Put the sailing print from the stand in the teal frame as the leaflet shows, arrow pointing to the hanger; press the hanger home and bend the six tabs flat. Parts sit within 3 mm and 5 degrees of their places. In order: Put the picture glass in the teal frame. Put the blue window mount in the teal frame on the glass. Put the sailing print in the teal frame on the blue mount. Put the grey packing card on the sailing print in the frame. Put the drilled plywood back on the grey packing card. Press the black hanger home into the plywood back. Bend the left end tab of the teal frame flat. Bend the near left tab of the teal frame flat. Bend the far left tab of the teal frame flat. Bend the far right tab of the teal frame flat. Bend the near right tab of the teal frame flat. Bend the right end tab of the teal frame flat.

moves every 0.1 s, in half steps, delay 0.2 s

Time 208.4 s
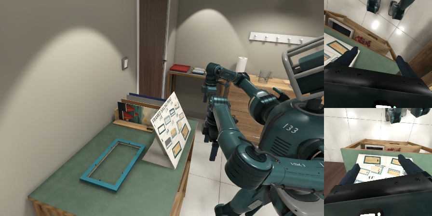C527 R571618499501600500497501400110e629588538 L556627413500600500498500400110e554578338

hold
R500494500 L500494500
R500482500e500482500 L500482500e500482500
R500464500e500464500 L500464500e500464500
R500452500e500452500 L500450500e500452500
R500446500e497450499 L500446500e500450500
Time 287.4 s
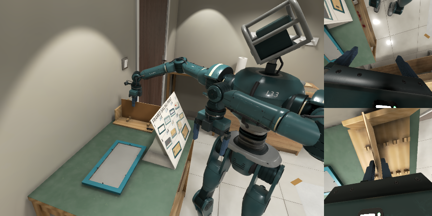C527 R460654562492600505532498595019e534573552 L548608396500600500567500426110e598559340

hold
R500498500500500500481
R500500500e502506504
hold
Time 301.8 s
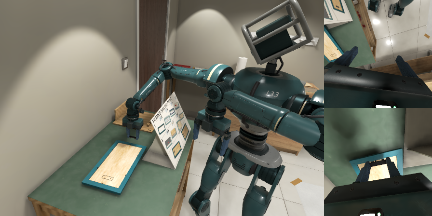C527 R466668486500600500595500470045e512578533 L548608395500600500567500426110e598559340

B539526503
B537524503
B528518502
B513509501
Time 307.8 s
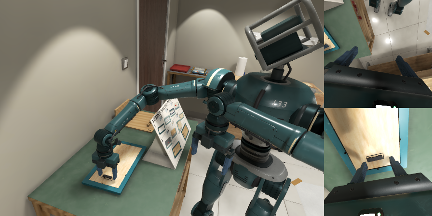C527 R445675417502600501596499472064e489591468 L543608373500600500568500427110e594559318

R512496473497500495500
R504498489
hold
hold
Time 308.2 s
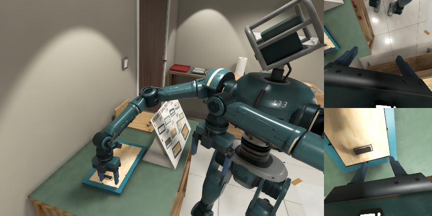C527 R449673409507600498596493472064e489592463 L543608373500600500568500427110e594559318

hold
R500512500
R503522501
R503524501
R501520502499500503500
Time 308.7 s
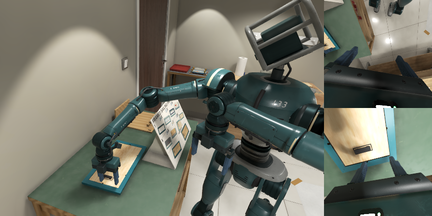C527 R449674409507600498596493472064e489592463 L543608373500600500568500427110e594559318

R502512508
R505514515
R504518518
R505522515
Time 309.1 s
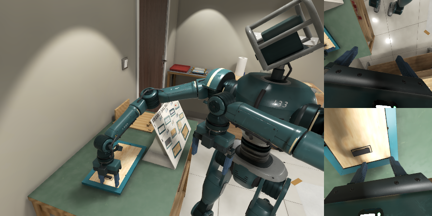C527 R449677409505600497596494472064e490593463 L543608373500600500568500427110e594559318

R502524510
R501518502501500497500
hold
R500508504
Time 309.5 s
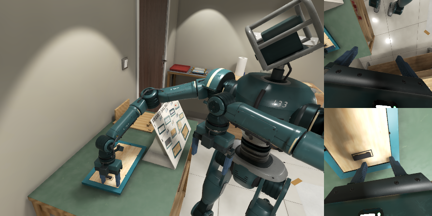C527 R449679411505600497596494472063e490594465 L543608373500600500568500427110e594559318

R500490513502500499500
R501470530502500504540
R503468554502500510540
R505484573504500514540
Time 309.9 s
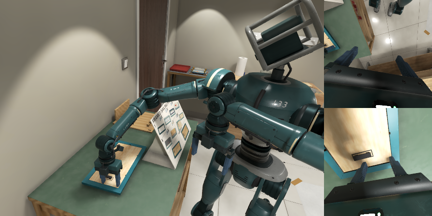C527 R450678412505600499596495472064e490593466 L543609373500600500568500427110e594559318

R504504566505500511532
R501512546503500507500
R502510523502500504500
R502504508501500502500
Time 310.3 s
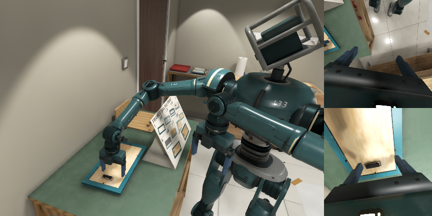C527 R450675425497600501596503472096e491589479 L543608373500600500568500427110e594559318

hold
R500502500
R498508501
R496514502
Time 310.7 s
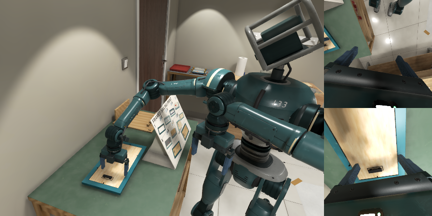C527 R450676428495600501596505472110e491589482 L543608373500600500568500427110e594559318

R492512502
R486512504
R483516506
R488520503
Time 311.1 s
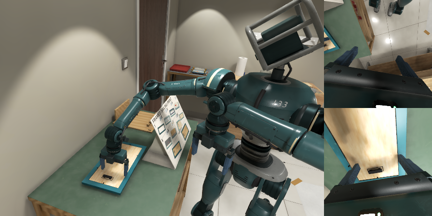C527 R450677428496600501596504472110e491589481 L543608373500600500568500427110e594559318

R494518501
R497514499
hold
R498508501
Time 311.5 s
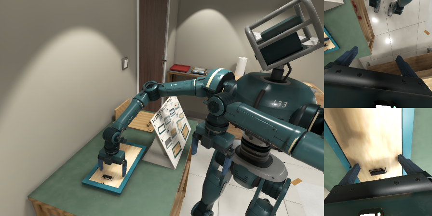C527 R448679428496600501596504472110e491590480 L543608373500600500568500427110e594559318

R489486505499500498500
R477468508497500495500
R468474508496500491500
R468498508497500488500
